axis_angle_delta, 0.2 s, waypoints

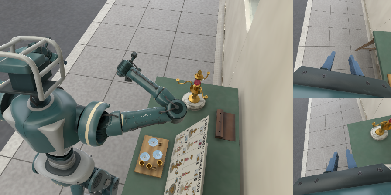R 440 -219 374, 59 9 -80, 14 -99 -2, 25. L 441 218 367, 58 -9 -81, -15 -99 0, 43. Base. Camera -407 -579 1254, 62 21 -76, 30 -95 -2

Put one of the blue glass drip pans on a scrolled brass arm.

right position: 0.0 -0.1 0.0; rotation: 0.52 0.08 -0.85 0.6
left position: 0.1 0.0 0.0; rotation: 0.29 -0.96 0.01 0.4
base: 1.9 1.8 -10.0
